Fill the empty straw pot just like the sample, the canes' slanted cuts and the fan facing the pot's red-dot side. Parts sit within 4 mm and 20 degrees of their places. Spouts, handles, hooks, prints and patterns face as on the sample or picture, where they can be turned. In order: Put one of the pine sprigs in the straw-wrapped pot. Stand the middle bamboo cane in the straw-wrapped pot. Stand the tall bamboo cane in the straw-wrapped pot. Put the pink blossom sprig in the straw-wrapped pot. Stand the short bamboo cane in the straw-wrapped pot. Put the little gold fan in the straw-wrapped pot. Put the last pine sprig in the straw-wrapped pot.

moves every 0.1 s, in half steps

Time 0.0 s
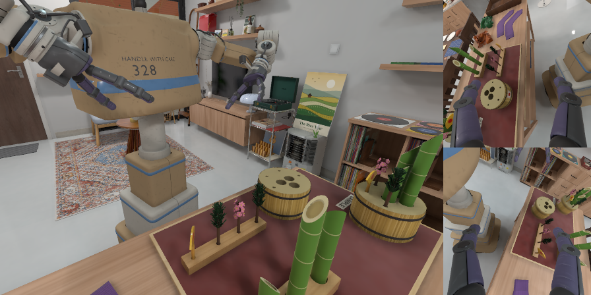C522 R448521365556566550578477442126t500426646i500574647e355492332 L517532429460565435438533571126t500575646i500426647e547503526

R498498502 L500498502
B499504505
B497513518
B494525535
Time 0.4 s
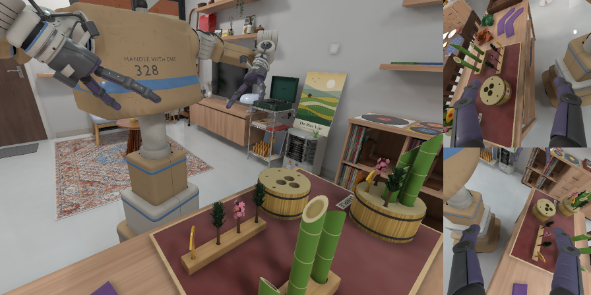C522 R452521368555565553580477445126t500426646i500574647e360492333 L519532435463565434435533569126t500575646i500426647e547503531

B491536549
L502498511 B489544559
R499496506 B488548565
B488547564
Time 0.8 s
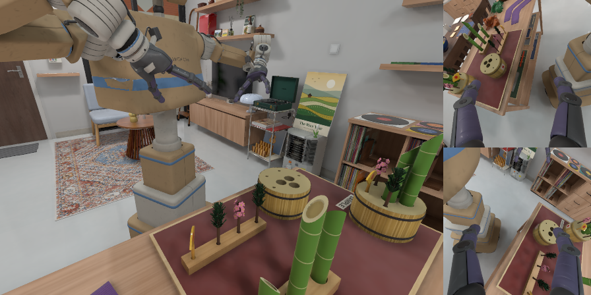C522 R476521394544566561589477461126t500426646i500574647e389492339 L530532471475565428424533556126t500575646i500426647e539503567

B489542559
B491536549
B494525533
B497512517
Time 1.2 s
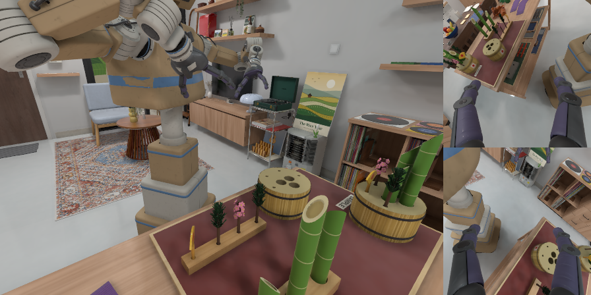C522 R489520413536566566593477473126t500426646i500574647e412492349 L532532496485565425417533545126t500575646i500426647e528503595

hold
hold
hold
hold
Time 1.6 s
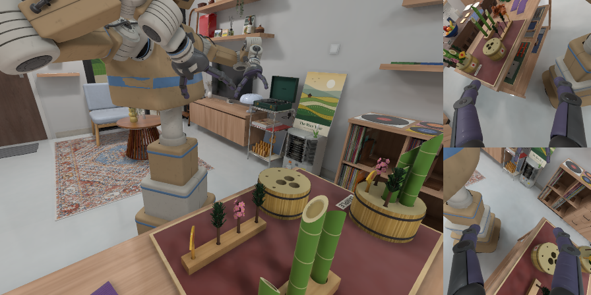C522 R489521412536566567593477473126t500426646i500574647e413492350 L532532495485565426417533545126t500575646i500426647e527503597

R502502500t500503500i500497500 L499498506
R506510491498500500500t500512500i500488500
R511516484494500497500t500512500
R514520480491498494500t500510499i500490499
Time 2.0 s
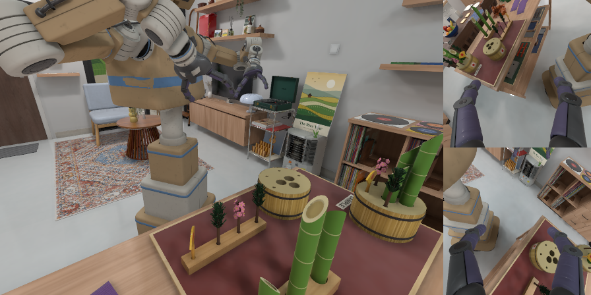C522 R491524409537567565593475474108t500437646i500562647e415494349 L532532495485565425417533545126t500575646i500426647e528503597

R517524477481498492500t500507500i500490500
R519528475474496489500t500505500i500489500e527510499
R521530473468494486500t500505500i500488500e523498498
R519530473464494485500t500506500i500489500e521494498
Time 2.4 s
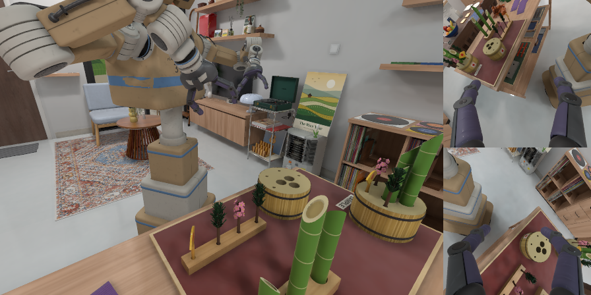C522 R496530404540574555592464482090t500444646i500551647e419495349 L532532495485565425417533545126t500575646i500426647e528503597

R519530473462494487500t500507500i500489500e525496499
R519530475463492489500t500508500i500488500e531492498
R519530475461492489500t500508500i500488500e531494500
R519530473461492491500t500508500i500488500e533496500
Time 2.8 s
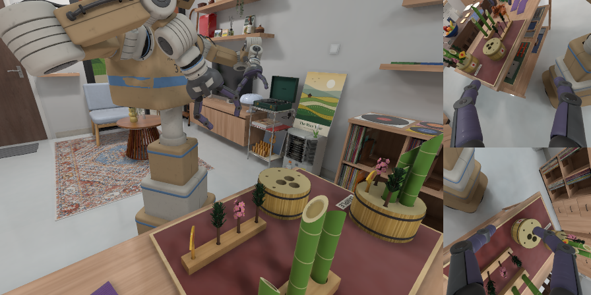C522 R500537397545582535588453499066t500454646i500537647e424493349 L532532495485565425417533545126t500575646i500426647e528503597

R519532473461490493500t500508500i500490500e536496501
R517532475463490493500t500508500i500495500e535494500
R515534474462492495500t500512500i500496500e540494503
R515534474462492497500t500512500e542496504
